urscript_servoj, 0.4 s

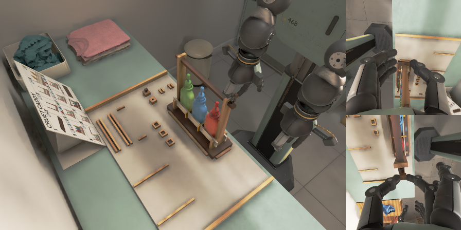R joints 126 8 -108 113 -67 30 14, 406 9 363, -3 -4 -100, -100 0 3, 9, tips 0 -15 143, 23 78 145, 0 12 145, -23 78 145. L joints 128 43 -122 137 -67 15 0, 381 198 310, 0 0 -100, 100 1 0, 29, tips 0 24 145, 23 -22 146, 0 -22 146, -23 -22 146. Torso joints 844. Base. Camera 855 327 949, -33 -50 -80, -83 56 -1
servoj([2.1975, 0.1464, -1.8782, 1.9662, -1.1678, 0.5290, 0.2440]) # right
rq_move(236) # right
set_thumb([0.000, -0.015, 0.143]) # right
set_index([0.023, 0.078, 0.145]) # right
set_middle([0.000, 0.012, 0.145]) # right
set_ring([-0.023, 0.078, 0.145]) # right
servoj([2.2408, 0.7566, -2.1295, 2.3961, -1.1775, 0.2631, 0.0006]) # left
rq_move(197) # left
set_thumb([0.000, 0.024, 0.145]) # left
set_index([0.023, -0.022, 0.146]) # left
set_middle([0.000, -0.022, 0.146]) # left
set_ring([-0.023, -0.022, 0.146]) # left
set_torso([0.844])
set_base([0.000, 0.000, 0.0000])

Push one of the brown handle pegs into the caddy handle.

servoj([2.1958, 0.1678, -1.8851, 1.9781, -1.1635, 0.5155, 0.2304]) # right
rq_move(255) # right
set_thumb([0.000, 0.005, 0.133]) # right
set_index([0.023, 0.077, 0.145]) # right
set_middle([0.000, -0.018, 0.127]) # right
set_base([0.000, 0.000, 0.0006])
